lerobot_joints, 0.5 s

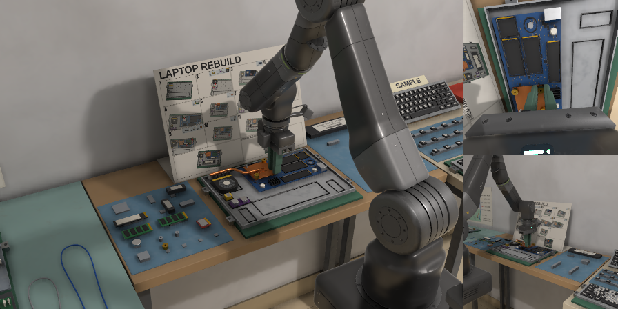R joints -9 43 93 -1 44 99, 535 4 42, 0 -1 -100, -100 0 0, 12. Torso joints 433. Base. Camera -507 653 835, 76 -38 -52, -45 -89 -1
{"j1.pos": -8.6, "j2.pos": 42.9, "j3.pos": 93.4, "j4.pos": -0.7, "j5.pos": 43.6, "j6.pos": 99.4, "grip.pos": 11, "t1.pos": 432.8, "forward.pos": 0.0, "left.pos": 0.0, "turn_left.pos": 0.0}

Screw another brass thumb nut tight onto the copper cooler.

{"j1.pos": -8.5, "j2.pos": 43.0, "j3.pos": 93.3, "j4.pos": -0.3, "j5.pos": 43.4, "j6.pos": 162.2, "grip.pos": 0, "t1.pos": 432.7, "forward.pos": 0.0, "left.pos": 0.0, "turn_left.pos": 0.0}
